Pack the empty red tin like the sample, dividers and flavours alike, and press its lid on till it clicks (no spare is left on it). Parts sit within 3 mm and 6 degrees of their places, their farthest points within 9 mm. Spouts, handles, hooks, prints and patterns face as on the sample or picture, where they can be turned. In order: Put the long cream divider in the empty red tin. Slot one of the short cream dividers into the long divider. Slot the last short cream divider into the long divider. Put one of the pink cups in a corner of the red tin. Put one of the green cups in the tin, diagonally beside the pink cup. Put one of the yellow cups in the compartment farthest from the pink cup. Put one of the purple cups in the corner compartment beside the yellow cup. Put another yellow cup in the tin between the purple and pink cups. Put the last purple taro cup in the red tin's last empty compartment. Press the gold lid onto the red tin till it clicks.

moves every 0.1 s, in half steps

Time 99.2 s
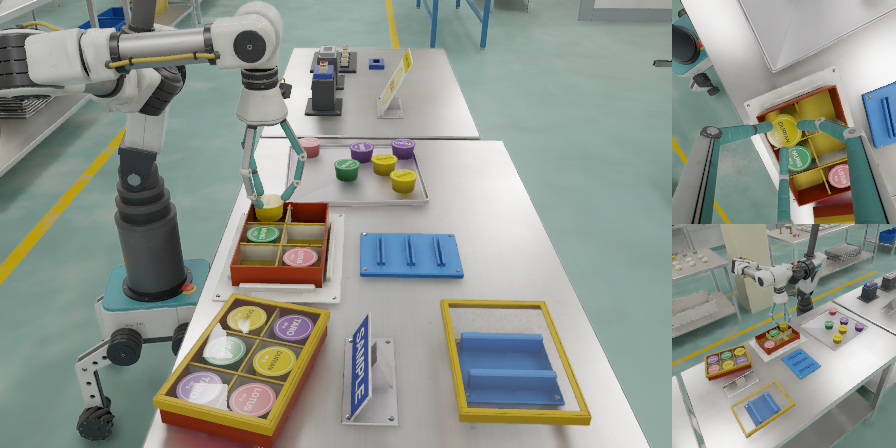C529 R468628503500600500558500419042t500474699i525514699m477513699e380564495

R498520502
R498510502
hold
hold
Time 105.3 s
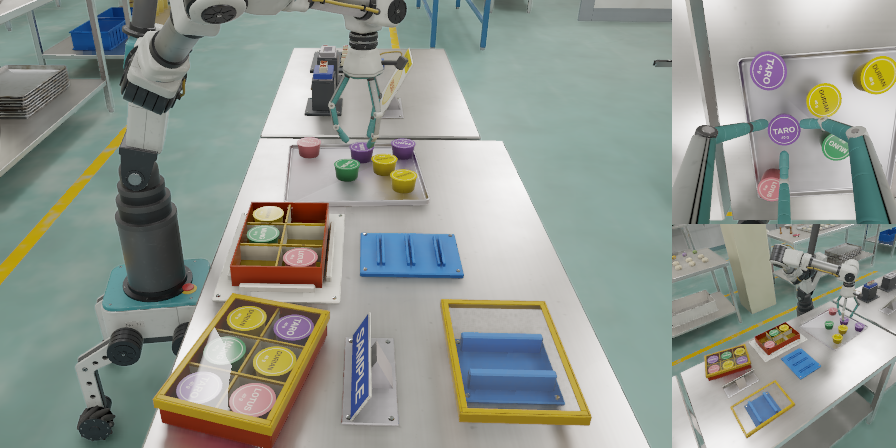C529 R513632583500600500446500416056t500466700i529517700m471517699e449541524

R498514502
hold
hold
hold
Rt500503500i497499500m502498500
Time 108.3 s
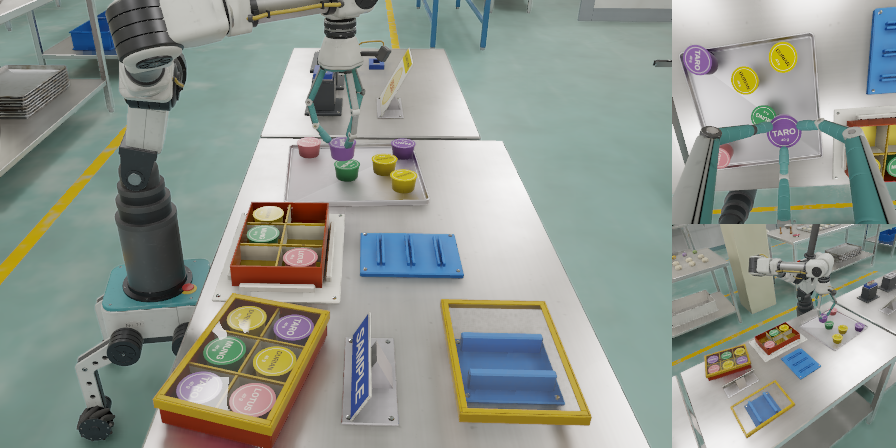C529 R501618546501600501441501420042t500474699i525514699m477513699e425553502

R455494372498506502500
R455494372498506502500e440576453
R455494374498506502500e430544469
R455494374498506500500e419504487
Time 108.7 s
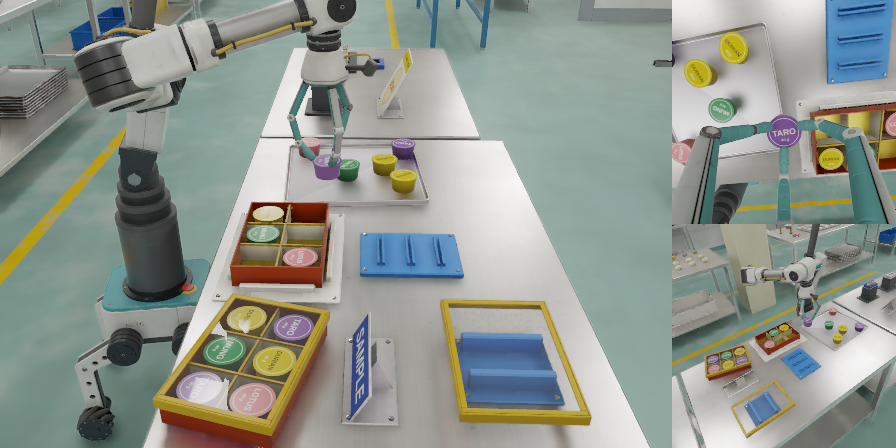C529 R493618524500600501438501422042t500474699i525514699m477513699e414567493

R455496376496506501500e415476500
R457504385496506501500e425478502
R464518403e443496499
R475540437
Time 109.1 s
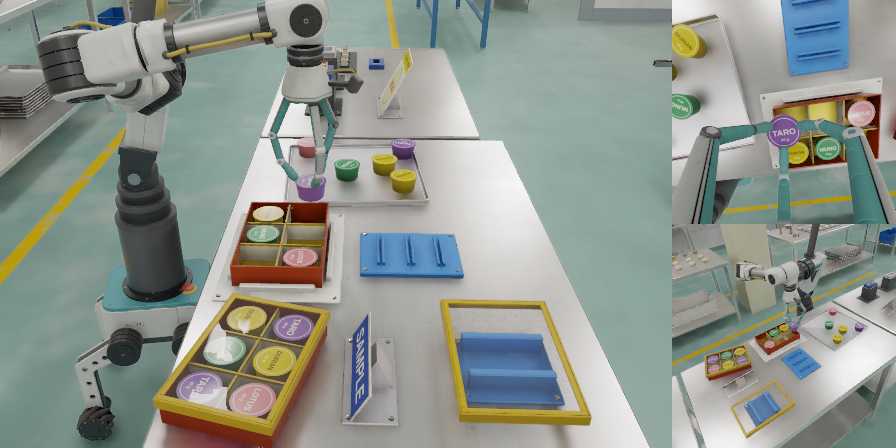C529 R487619505500600500435501424042t500474699i525514699m477513699e400564493

R486556466
R494554489
R498542498
R498528502
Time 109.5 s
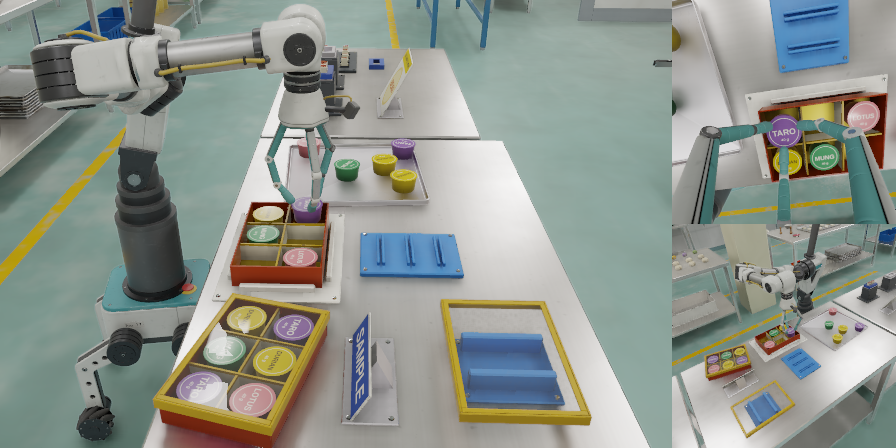C529 R486628502500600500435500424042t500474699i525514699m477513699e397566492

R499518504
R498510502
hold
hold
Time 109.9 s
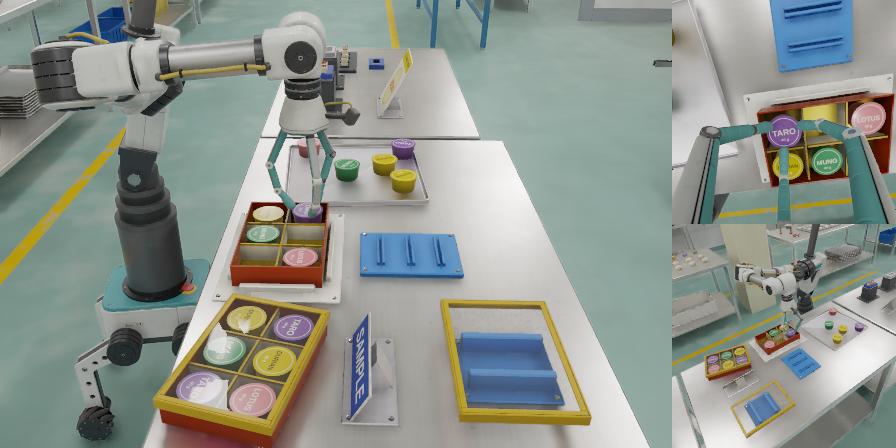C529 R486631502500600500435500424042t500474699i525514699m477513699e397567491

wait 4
R496500503
R497506505
R497508505500502500500
R497510505
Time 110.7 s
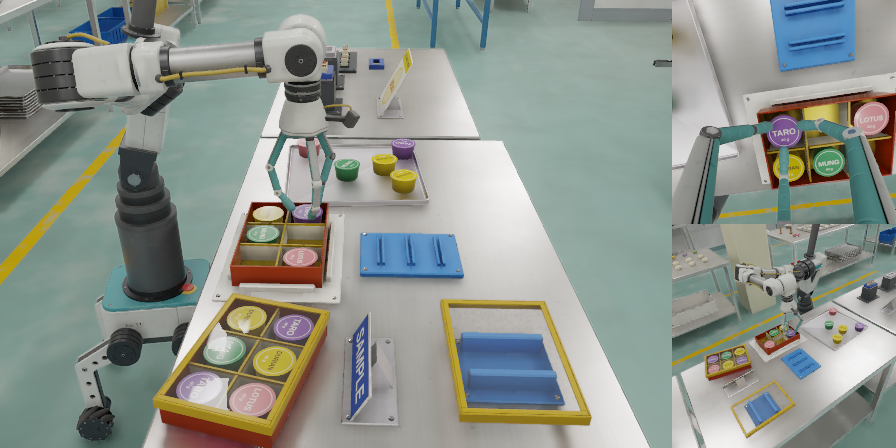C529 R486632503500600500435500424042t500474699i525514699m477513699e397567491

Rt500506499i490494497m509495497
Rt500499500i497498499m502499499
Rt500495501i502501500m496502500
Rt500495501i502502500m495503500
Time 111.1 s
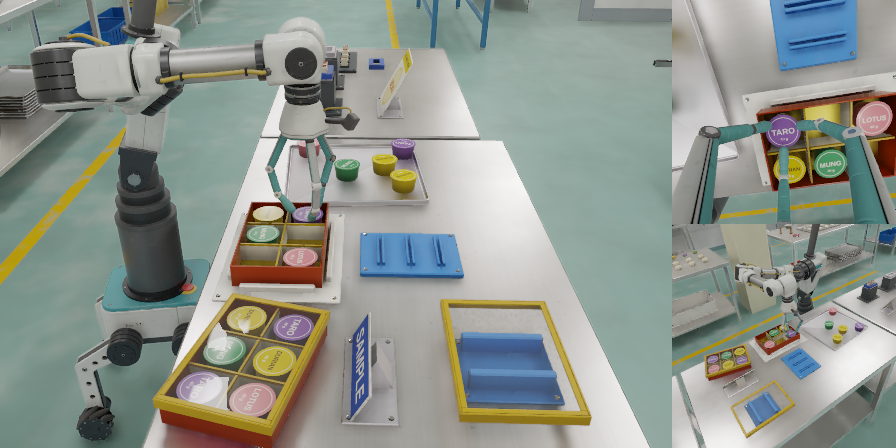C529 R486633503500600500435500424045t500471699i525514699m476514699e397567491

Rt500496501i503502501
Rm498501500
hold
hold
R496486503
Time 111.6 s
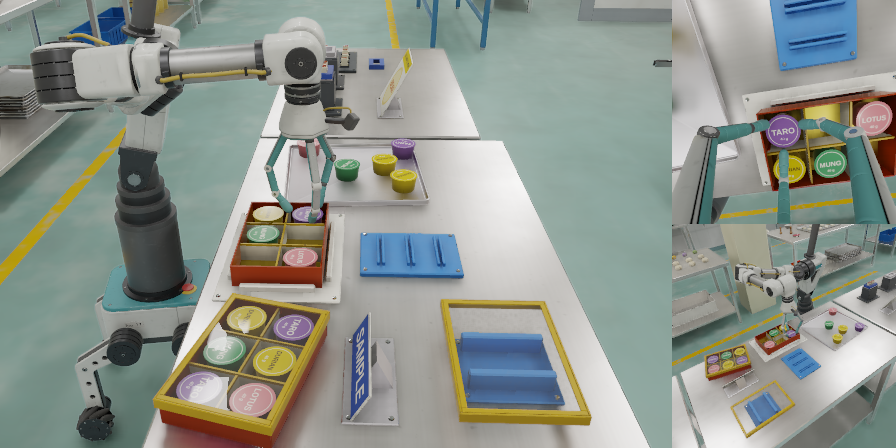C529 R486633503500600500435500424051t500468700i527516700m473516699e397567491

R499474504t500498500i502501500m498501501
R506454509500502500500t500497500
R515442518500506500500m498501500
R532446535500516500500i501501500
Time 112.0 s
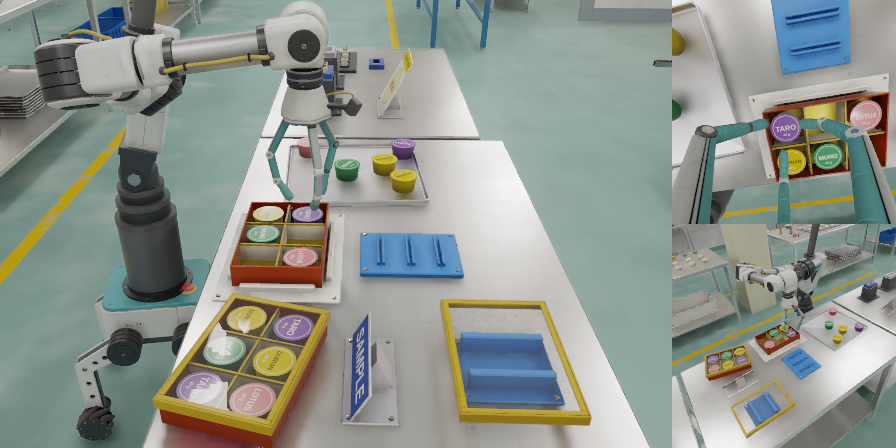C529 R487627504500600500434500425055t500466700i529517700m471517700e398566492

R551460550500528500500
R568478566500538500500
R577490574500544500500
R582494580500546498500
